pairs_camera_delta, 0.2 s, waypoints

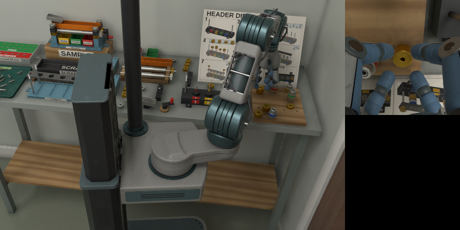R 361 -131 1541, -3 76 65, -62 -53 58, 39, tips 0 -29 158, 29 0 158, 0 29 157, -29 0 157. Base. Camera 963, 3 -76 -65

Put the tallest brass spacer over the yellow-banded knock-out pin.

position x=-1 y=+13 z=+11 grip=-9 thumb thumb_x=+0 thumb_y=+6 thumb_z=+0 index index_x=-5 index_y=+0 index_z=+0 middle middle_x=+0 middle_y=-4 middle_z=+0 ring ring_x=+5 ring_y=+0 ring_z=+0 | base forward=+0 left=+0 turn_left=+0.0
